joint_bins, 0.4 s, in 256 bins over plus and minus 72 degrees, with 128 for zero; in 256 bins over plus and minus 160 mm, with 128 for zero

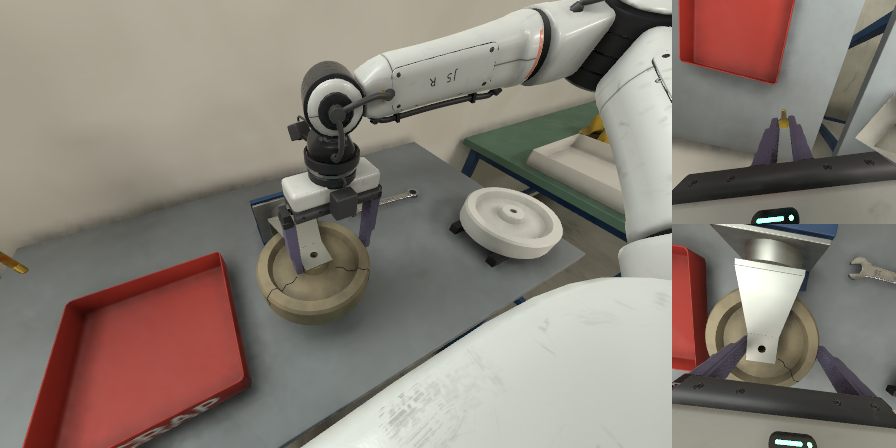R joints 119 42 -112 118 -72 78 72, 383 -163 102, 0 0 -100, -3 -100 0, 124. L joints 105 32 -93 48 -84 103 37, 600 321 187, 0 0 -100, -34 94 0, 18. Torso joints 330. Base. Head -29 46. Camera 141 -38 451, 62 -33 -71, -48 -88 0

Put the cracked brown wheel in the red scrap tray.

129 127 129 131 128 127 132 227 128 128 128 128 128 128 128 0 128 128 128 128 128 128
